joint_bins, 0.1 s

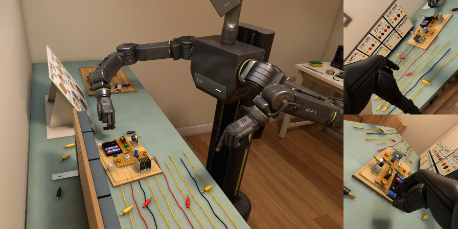R joints 75 45 -81 89 106 -51 -43, 557 -110 68, 7 11 -99, 24 96 13, 9, tips 13 28 105, 20 50 106, 5 51 105, -9 36 47, -18 35 43. L joints 127 105 -110 130 92 -71 3, 379 361 182, 0 0 -100, -91 42 0, 60, tips 13 11 103, 13 -88 104, 5 -36 62, -9 -33 56, -18 -33 51. Torso joints 645. Base. Camera 1000 785 679, -57 -67 -48, -78 62 8

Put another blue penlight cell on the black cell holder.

125 120 129 120 128 130 124 0 128 128 128 128 128 128 128 128 128 128 128 128 128 128 128 128 128 128 128 128 128 128 191 128 128 128 128 128 128 128 128 128 128 128 128 128 128 128 128 128 128 128
